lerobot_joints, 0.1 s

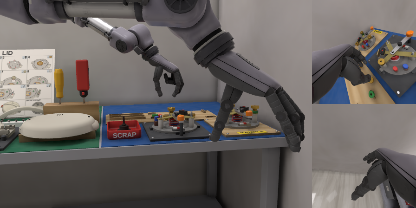R joints 28 -15 58 161 50 -170, 622 -8 113, 0 0 -100, 100 0 0, 96, tips 15 -12 123, 26 105 124, 5 106 125, -16 106 122, -40 102 103. L joints -34 51 96 25 -27 36, 327 553 100, -1 -1 -100, -98 -22 1, 34, tips 15 -22 124, 23 -71 125, 5 -71 125, -11 -40 66, -27 -38 59. Torso joints 756. Base. Camera 627 -523 253, -30 94 -17, 95 30 -1
{"right_j1.pos": 28.3, "right_j2.pos": -14.9, "right_j3.pos": 57.6, "right_j4.pos": 160.7, "right_j5.pos": 50.2, "right_j6.pos": -169.7, "right_grip.pos": 100, "right_thumb_x.pos": 15.0, "right_thumb_y.pos": -12.0, "right_thumb_z.pos": 123.1, "right_index_x.pos": 25.9, "right_index_y.pos": 105.4, "right_index_z.pos": 124.4, "right_middle_x.pos": 5.0, "right_middle_y.pos": 106.3, "right_middle_z.pos": 125.3, "right_ring_x.pos": -16.1, "right_ring_y.pos": 106.2, "right_ring_z.pos": 121.7, "right_little_x.pos": -39.7, "right_little_y.pos": 102.0, "right_little_z.pos": 103.2, "left_j1.pos": -33.8, "left_j2.pos": 51.5, "left_j3.pos": 96.1, "left_j4.pos": 25.2, "left_j5.pos": -26.8, "left_j6.pos": 35.9, "left_grip.pos": 35, "left_thumb_x.pos": 14.9, "left_thumb_y.pos": -22.4, "left_thumb_z.pos": 124.4, "left_index_x.pos": 22.6, "left_index_y.pos": -70.9, "left_index_z.pos": 125.5, "left_middle_x.pos": 5.0, "left_middle_y.pos": -71.4, "left_middle_z.pos": 124.9, "left_ring_x.pos": -11.3, "left_ring_y.pos": -40.0, "left_ring_z.pos": 66.0, "left_little_x.pos": -27.1, "left_little_y.pos": -37.8, "left_little_z.pos": 59.1, "t1.pos": 755.7, "forward.pos": 0.0, "left.pos": 0.0, "turn_left.pos": 0.0}

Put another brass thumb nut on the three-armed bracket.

{"right_j1.pos": 28.3, "right_j2.pos": -14.9, "right_j3.pos": 57.6, "right_j4.pos": 160.6, "right_j5.pos": 50.2, "right_j6.pos": -169.6, "right_grip.pos": 100, "right_thumb_x.pos": 15.0, "right_thumb_y.pos": -12.0, "right_thumb_z.pos": 123.1, "right_index_x.pos": 25.9, "right_index_y.pos": 105.4, "right_index_z.pos": 124.4, "right_middle_x.pos": 5.0, "right_middle_y.pos": 106.3, "right_middle_z.pos": 125.3, "right_ring_x.pos": -16.1, "right_ring_y.pos": 106.2, "right_ring_z.pos": 121.8, "right_little_x.pos": -39.7, "right_little_y.pos": 102.0, "right_little_z.pos": 103.2, "left_j1.pos": -31.6, "left_j2.pos": 45.8, "left_j3.pos": 96.7, "left_j4.pos": 5.6, "left_j5.pos": -39.6, "left_j6.pos": 64.8, "left_grip.pos": 35, "left_thumb_x.pos": 14.7, "left_thumb_y.pos": -22.8, "left_thumb_z.pos": 124.4, "left_index_x.pos": 23.0, "left_index_y.pos": -70.9, "left_index_z.pos": 125.4, "left_middle_x.pos": 5.0, "left_middle_y.pos": -71.5, "left_middle_z.pos": 124.9, "left_ring_x.pos": -11.3, "left_ring_y.pos": -40.0, "left_ring_z.pos": 66.1, "left_little_x.pos": -27.1, "left_little_y.pos": -37.8, "left_little_z.pos": 59.2, "t1.pos": 755.7, "forward.pos": 0.0, "left.pos": 0.0, "turn_left.pos": 0.0}
